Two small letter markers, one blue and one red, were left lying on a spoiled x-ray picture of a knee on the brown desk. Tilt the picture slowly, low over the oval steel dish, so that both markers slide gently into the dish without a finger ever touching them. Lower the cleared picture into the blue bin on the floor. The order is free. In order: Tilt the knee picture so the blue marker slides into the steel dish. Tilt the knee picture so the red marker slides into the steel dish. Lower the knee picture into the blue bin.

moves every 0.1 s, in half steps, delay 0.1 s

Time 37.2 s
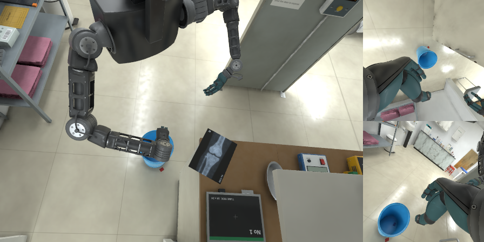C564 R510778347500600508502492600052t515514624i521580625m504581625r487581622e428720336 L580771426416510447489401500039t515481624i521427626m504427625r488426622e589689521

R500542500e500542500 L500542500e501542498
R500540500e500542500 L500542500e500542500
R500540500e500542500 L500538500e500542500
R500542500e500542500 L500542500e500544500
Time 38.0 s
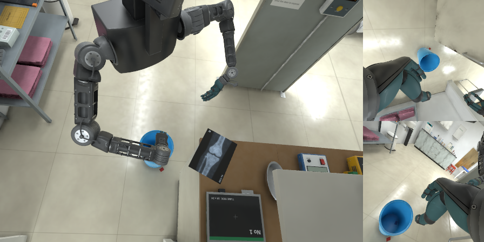C564 R510796347500600508502492600052t515514624i521580625m504581625r487581622e428739336 L580790426416510447489401500039t515481624i521427626m504427625r488426622e589708521

R500542500e500542500 L500542500e500544500
R500542500e500542500 L500542500e500544500
R500542500e500542500 L500542500e501542498
R500540500e500542500 L500540500e501542498
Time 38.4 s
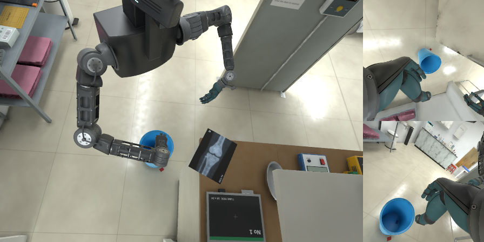C564 R510804347500600508502492600052t515514624i521580625m504581625r487581622e428746336 L580797426416510447489401500039t515481624i521427626m504427625r488426622e589715521

R500540500e500542500 L500542500e500542500
R500540500e500542500 L500542500e500542500
R500542500e500542500 L500540500e500542500
R500542500e500542500 L500540500e500542500
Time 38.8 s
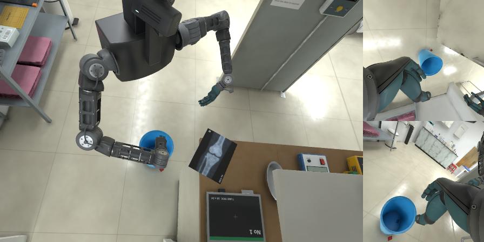C564 R510814347500600508502492600052t515514624i521580625m504581625r487581622e428757336 L580807426416510447489401500039t515481624i521427626m504427625r488426622e589726522

R500540500e500542497 L500540500e500542500
R500532500e498540496 L499534502e500538503
R500522500e500532497 L500522500e500528503
R500512500e500518500 L500512500e500516500
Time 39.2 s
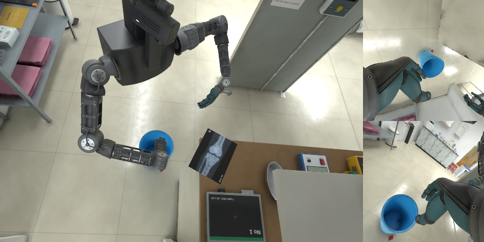C564 R510820347500600508502492600052t515514624i521580625m504581625r487581622e428765336 L580814426416510447489401500039t515481624i521427626m504427625r488426622e589733522

Le500504500
hold
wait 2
R500504500 L500502500
R500510500e500508500 L500508500e500510500
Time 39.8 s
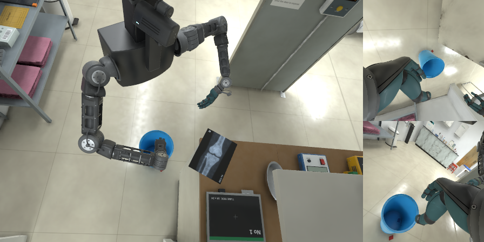C564 R510821347500600508502492600052t515514624i521580625m504581625r487581622e428765336 L580814426416510447489401500039t515481624i521427626m504427625r488426622e589734522

R500518500e500516500 L500518500e500520500
R500526500e500528500 L500528500e500530500
R500534500e500536500 L500536500e501536498
R500544500e500542500 L500544500e501544498
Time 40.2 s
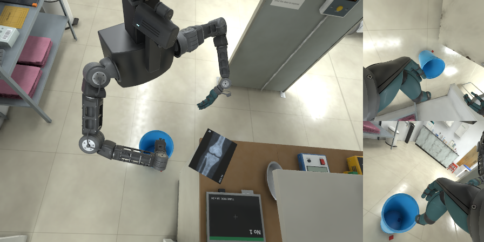C564 R510824347500600508502492600052t515514624i521580625m504581625r487581622e428768336 L580818426416510447489401500039t515481624i521427626m504427625r488426622e589737522

R500552500e502544501 L500552500e502548497
R500554500e502546501 L500552500e501550496
R500550500e502546501 L500550500e501548498
R500546500e500546500 L500546500e500546500
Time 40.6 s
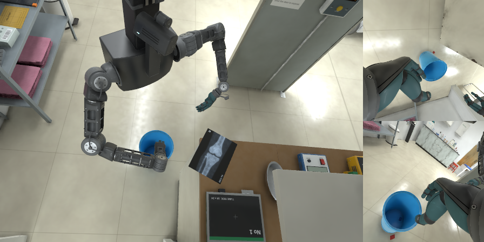C564 R510836347500600508502492600052t515514624i521580625m504581625r487581622e428780336 L580829426416510447489401500039t515481624i521427626m504427625r488426622e589749522

R500544500e500544500 L500544500e500546500
R500544500e500544500 L500544500e500544500
R500544500e500544500 L500546500e501544498
R500544500e500544500 L500544500e501544498
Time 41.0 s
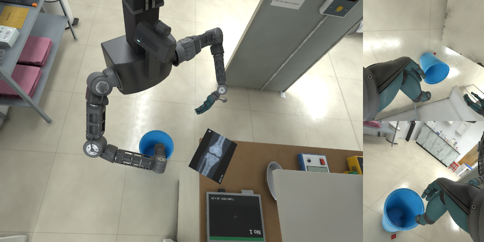C564 R510845347500600508502492600052t515514624i521580625m504581625r487581622e428789336 L580838426416510447489401500039t515481624i521427626m504427625r488426622e589758521

R500544500e500544500 L500542500e500544500
R500542500e500544500 L500542500e500544500
R500544500e500544500 L500544500e500546500
R500542500e500544500 L500542500e500544500
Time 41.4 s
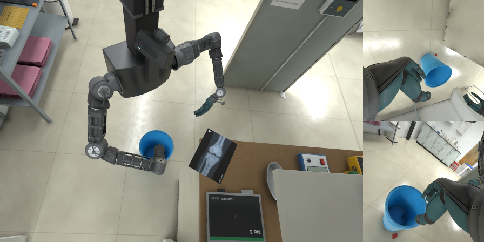C564 R510854347500600508502492600052t515514624i521580625m504581625r487581622e428798336 L580847426416510447489401500039t515481624i521427626m504427625r488426622e589767522

R500544500e500544500 L500544500e501544498
R500542500e500544500 L500542500e501544498
R500544500e500544500 L500544500e500544500
R500544500e500544500 L499544502e500544500
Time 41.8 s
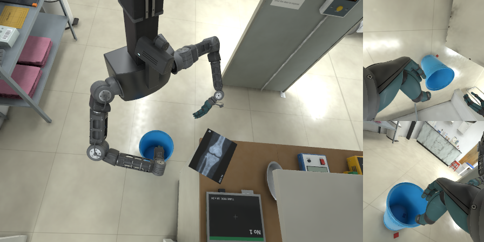C564 R510863347500600508502492600052t515514624i521580625m504581625r487581622e428807336 L580856426416510447489401500039t515481624i521427626m504427625r488426622e589776522

R500544500e500544500 L499544502e500544500
R500546500e500544500 L500546500e501546498
R500544500e500544500 L500544500e501546498
R500544500e500544500 L500544500e501546498
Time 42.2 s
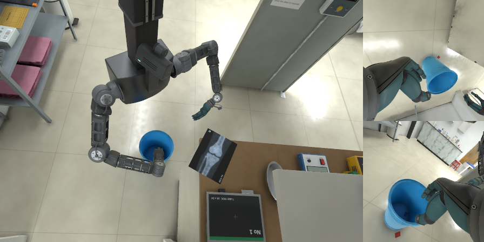C564 R510872347500600508502492600052t515514624i521580625m504581625r487581622e428816336 L580866426416510447489401500039t515481624i521427626m504427625r488426622e589785522

R500544500e500544500 L500544500e501546498
R500544500e500544500 L500544500e501546498
R500542500e500544500 L500542500e500544500
R500536500e498542499 L500538500e499542502
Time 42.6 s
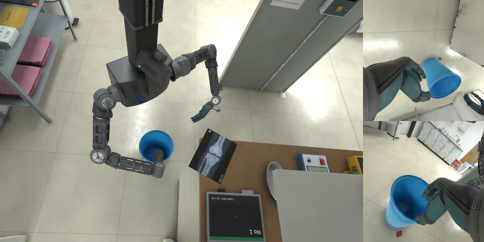C564 R510881347500600508502492600052t515514624i521580625m504581625r487581622e428825336 L580875426416510447489401500039t515481624i521427626m504427625r488426622e589794522

R500530500e498538496 L500530500e500536503
R500520500e500526497 L500518500e500524503
L500508500e500512500
hold
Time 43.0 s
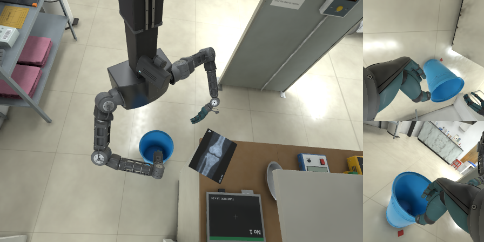C564 R510887347500600508502492600052t515514624i521580625m504581625r487581622e428831336 L580880426416510447489401500039t515481624i521427626m504427625r488426622e589799522

hold
hold
R500508500
R500514500
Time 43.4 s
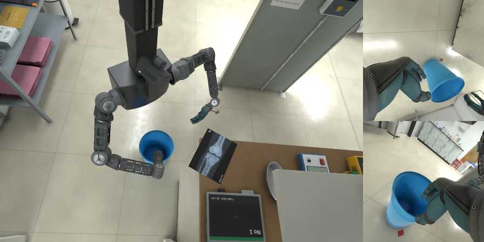C564 R510887347500600508502492600052t515514624i521580625m504581625r487581622e428831336 L580880426416510447489401500039t515481624i521427626m504427625r488426622e589800522

R500524500
R500532500
R499542502
R497548500
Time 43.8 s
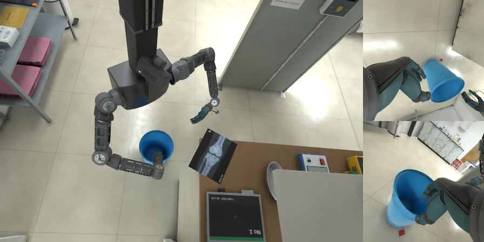C564 R510892347500600508502492600052t515514624i521580625m504581625r487581622e429832337 L580880426416510447489401500039t515481624i521427626m504427625r488426622e589800522

R498550499
R498550499
R500550500
R498550499
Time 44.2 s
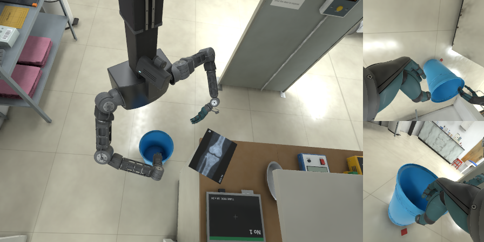C564 R510902347500600508502492600052t515514624i521580625m504581625r487581622e430834339 L580880426416510447489401500039t515481624i521427626m504427625r488426622e589800522

R500544500
R500538500
R500528500
R500518500
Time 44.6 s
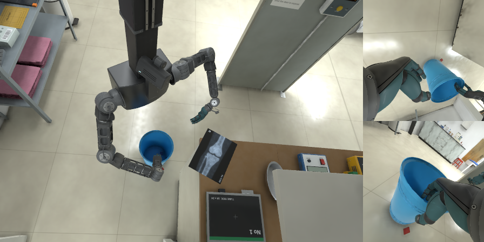C564 R510911347500600508502492600052t515514624i521580625m504581625r487581622e433837341 L580880426416510447489401500039t515481624i521427626m504427625r488426622e589800522

R500508500
hold
hold
Rt500505500i500495500m500495500r500495500
R500500497
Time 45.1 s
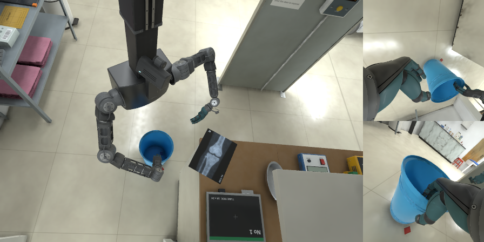C564 R510912347500600508502492600051t515514624i521579625m504580625r487580622e434837342 L580880426416510447489401500039t515481624i521427626m504427625r488426622e589800522

Rt500505500i500495500r500495500
R501500498500502500500t500504500i500495500m500496500r500495500
Rt500504500i500495500m500496500r500495500
Ri500495500m500496500r500495500
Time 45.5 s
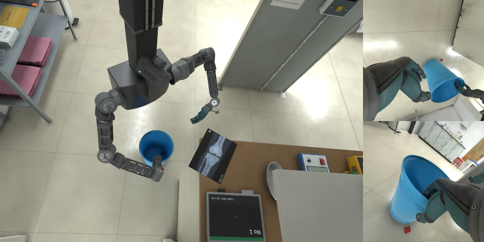C564 R510912346500600508503492600038t515520624i521572625m504574625r487573622e434837342 L580880426416510447489401500039t515481624i521427626m504427625r488426622e589800522

Rt500504500i500495500m500496500r500495500
Rt500504500i500495500m500496500r500495500
Rt500504500i500495500m500496500r500495500
Rt500504500i500495500m500496500r500495500
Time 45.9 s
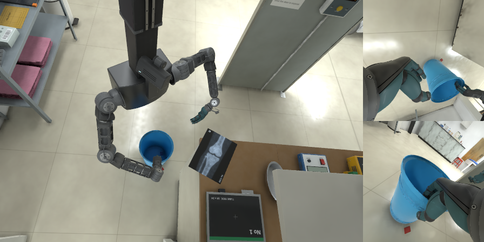C564 R510912346500600508503492600030t515524624i521567625m504570625r487568622e434837342 L580880426416510447489401500039t515481624i521427626m504427625r488426622e589800522

Rt500504500i500495500m500496500r500495500
Rt500504500i500495500m500496500r500495500
Rt500504500i500495500m500496500r500495500
Rt500504500i500495500m500496500r500495500
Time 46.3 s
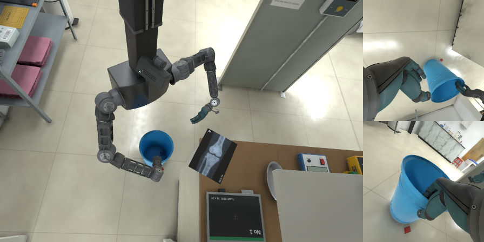C564 R510912346500600508503492600019t515529624i521560625m504564625r487562622e434837342 L580880426416510447489401500039t515481624i521427626m504427625r488426622e589800522

Rt500504500i500495500m500496500r500500499
Rt500504500i500495500m500496500
Rt500505500i500494500m500496500
Rt500505500i500494500m500496500
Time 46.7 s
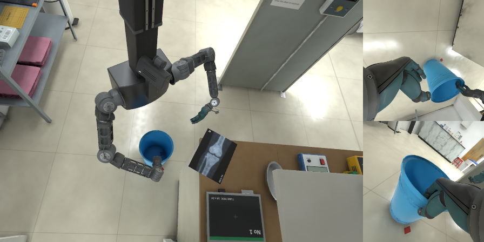C564 R510912347500600508503492600010t515533624i521556626m504560625r487562621e434837342 L580880426416510447489401500039t515481624i521427626m504427625r488426622e589800522

Rt500505500i500499499m500496500r500501500
Rt500505500m500496500
Rt500505500m500495500
R498498499t500505500m499500500
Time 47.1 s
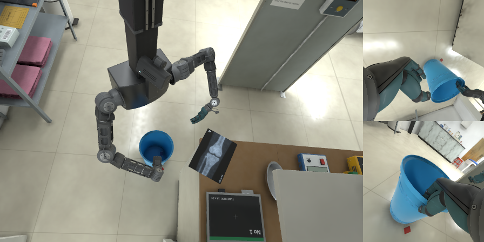C564 R510912347500600508503492600002t515539625i521554625m504556626r487563621e434837342 L580880426416510447489401500039t515481624i521427626m504427625r488426622e589800522

R498496499500498500500t500504498i499497499m500498499
R499492502t501515494i499491497m500495497r500499500
R500486503t503524488i498484494m501490495r500497499
R501480506t503527487i499483493m501490495
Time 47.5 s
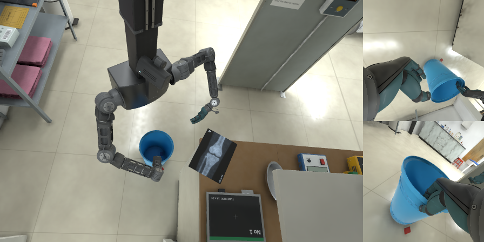C564 R510911347500600508502492600000t515541624i521554625m504557626r487563621e433837342 L580880426416510447489401500039t515481624i521427626m504427625r488426622e589800522

R501476506m501489495r500497499
R501472506i499483492
R499472504
R498472506m499491495
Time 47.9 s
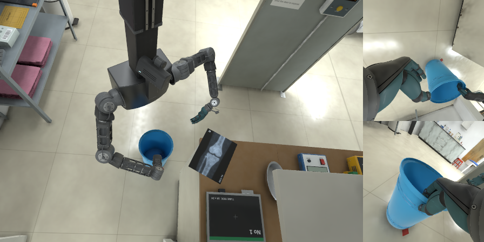C564 R510907348500600508502492600000t517541624i525552625m505556626r487561620e432836341 L580880426416510447489401500039t515481624i521427626m504427625r488426622e589800522

R500474507
R502476507
R501478506
R500480503 L501500498
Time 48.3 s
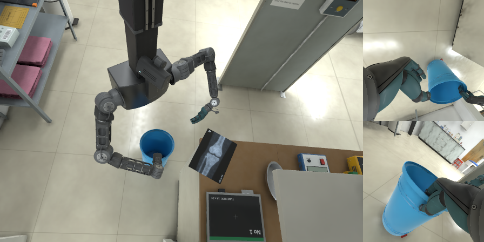C564 R510902350500600508502492600000t516542624i522553625m503556626r487560620e430835340 L580880426416510447489401500039t515481624i521427626m504427625r488426622e589800522

R500486503
R502492501
hold
hold
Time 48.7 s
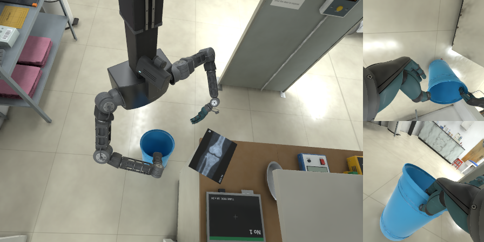C564 R510900350500600508502492600000t516542623i522553625m503556626r487560620e429835340 L580880426416510447489401500039t515481624i521427626m504427625r488426622e589800522

hold
hold
Rt502524488i497482491m501489494r501498500
hold
hold
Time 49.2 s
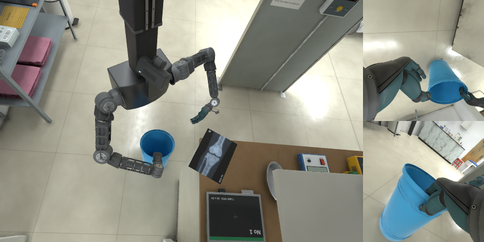C564 R510900350500600508502492600000t516542623i522553625m503556625r488560621e429835340 L580880426416510447489401500039t515481624i521427626m504427625r488426622e589800522

R500496500498500499500
R499490502496498499500
R497482500490496500500r500497499
R496476499486494499500
R492472497480492497500
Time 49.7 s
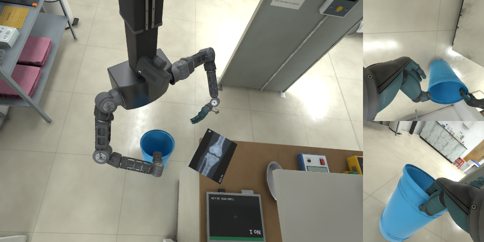C564 R510897350500600503500497600000t516542623i522553625m503556625r488559621e428834339 L580880426416510447489401499039t515481624i521427626m504427625r488426622e589800522

R489470494478490496500
R488470493478488496500
R486470489480490497500
R484472488480490497500
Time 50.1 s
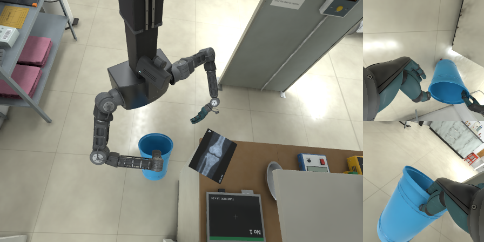C564 R507892349503599487493513599000t516542623i522553625m503555625r488559621e424831336 L580880426416510447489401500039t515481624i521427626m504427625r488426622e589800522

R481474486478490499500
R480476483478490499500t501524489
R478478479477490498500
R475480476478490496500
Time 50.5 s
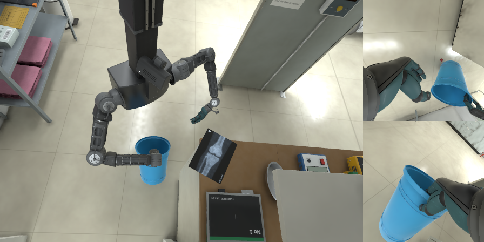C564 R504887345506596472487529595000t516542623i522553625m503555625r488559621e420827334 L580880426416510447489401500039t515481624i521427626m504427625r488426622e589800522

R472482477480490497500
R474486475481490498500
R477490478484492498500
R485492484488496499500
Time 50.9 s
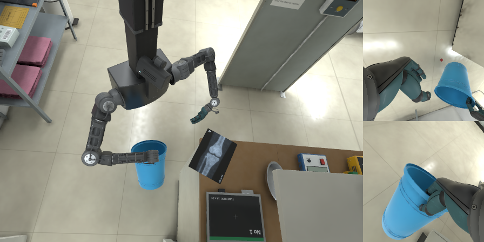C564 R498884339510590458480543588000t516542623i522553625m503555625r488559621e414824333 L580880426416510447489401500039t515481624i521427626m504427625r488426622e589800522

R490494490493498500500
R496496495496498499500
hold
hold
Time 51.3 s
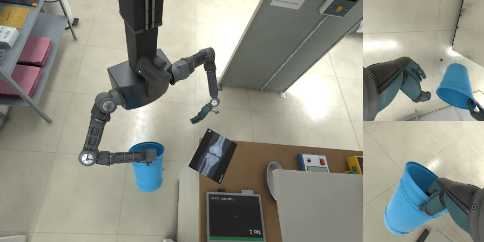C564 R497883337511588454479547586000t516542623i522553625m503555625r488559621e412823333 L580880426416510447489401500039t515481624i521427626m504427625r488426622e589800522

hold
B498501496
B492505486
B484512470
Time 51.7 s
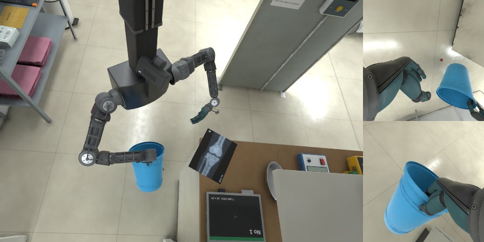C564 R496883337511588454480547586000t516542623i522553625m503555625r488558620e411823335 L580880425415510448489401500039t515481624i521427626m504427625r488426622e590800522

Rt501523489i498481491 B474518455
B466522442
B460524432
B455524426
